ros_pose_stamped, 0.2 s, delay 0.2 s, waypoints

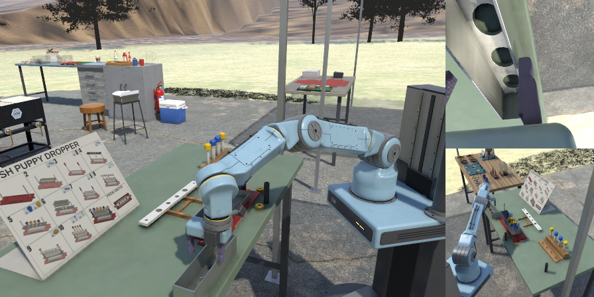R 689 322 73, 0 -1 -100, -82 58 0, 71. Camera 798 1012 596, -17 -93 -33, -98 19 -2
pose: {position: {x: 0.6888, y: 0.3224, z: 0.0728}, orientation: {x: 0.459, y: -0.888, z: 0.001, w: 0.003}}
gripper: {position: 0.0713}

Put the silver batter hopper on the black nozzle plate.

pose: {position: {x: 0.6903, y: 0.3202, z: 0.0528}, orientation: {x: 0.460, y: -0.888, z: 0.001, w: 0.003}}
